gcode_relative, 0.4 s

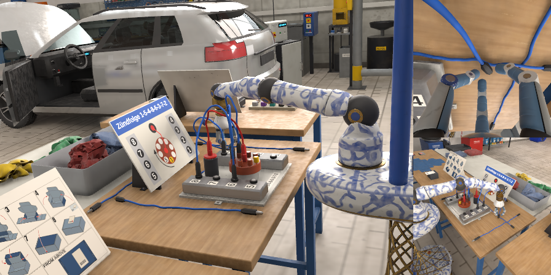R 651 -284 863, -3 -9 -100, -39 -92 9, 26, tips 0 -14 147, 31 18 147, -12 7 147. Base. Camera -66 1461 1496, 40 -87 -30, -91 -39 -9

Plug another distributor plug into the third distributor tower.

G91 G1 X-0.2 Y-1.3 Z-13.1 A0.1 B0.1 C-0.6 S26.3
